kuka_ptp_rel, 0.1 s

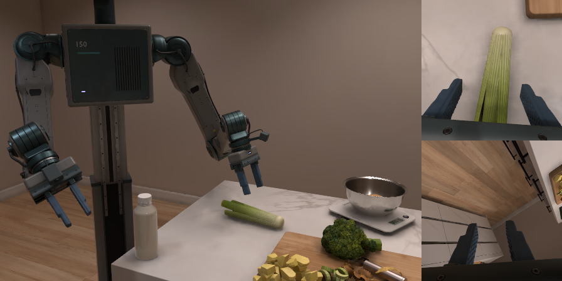R joints 26 -1 97 24 -82 -3, 708 -144 191, 59 43 -68, -27 90 33, 36. L joints 0 25 122 13 -104 -134, 467 384 109, 29 21 -93, 61 -79 1, 75. Torso joints 939. Camera 1569 -141 552, -92 32 -23, 33 94 0

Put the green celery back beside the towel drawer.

L: PTP_REL {A1 0.15, A2 1.82, A3 1.56, A4 2.42, A5 -0.17, A6 1.60}
